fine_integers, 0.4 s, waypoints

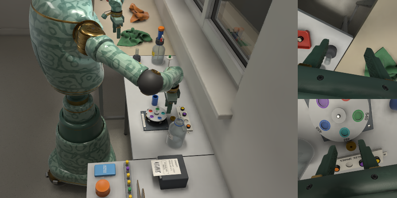R 397 -347 91, 1 0 -100, 29 96 0, 42. L 320 279 197, 0 1 -100, 0 100 1, 70. Camera -139 -1187 1004, 34 67 -66, 92 -38 8
39663,-34656,9112,4616,31023,-5,4199,31972,27868,19658,4,31381,121,7013

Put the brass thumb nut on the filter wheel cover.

43354,-35635,4260,4143,31046,59,4199,31995,27856,19649,7,31387,120,7013
